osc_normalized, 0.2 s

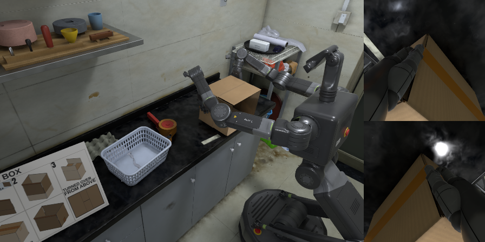R 639 -94 184, -6 89 -45, -13 -46 -88, 30, tips 54 104 74, 27 145 95, 4 154 101, -18 145 96, -40 123 85. L 639 75 183, -7 -89 -45, 13 -45 88, 29, tips 54 -104 75, 27 -144 97, 4 -154 102, -17 -145 97, -40 -123 85. Base. Camera -156 1091 934, 57 -56 -60, -69 -72 2

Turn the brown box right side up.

[0.005, -0.011, -0.075, 0.001, 0.010, -0.002, 0.43, 0.000, 0.000, 0.000, 0.002, -0.002, -0.001, 0.000, 0.000, 0.000, 0.000, 0.000, 0.000, 0.000, 0.000, 0.000, 0.009, 0.015, -0.077, -0.003, 0.011, 0.001, 0.47, -0.002, -0.006, -0.002, 0.000, 0.000, 0.000, 0.000, 0.000, 0.000, 0.000, 0.000, 0.000, 0.000, 0.000, 0.000, 0.000, 0.000, 0.000]
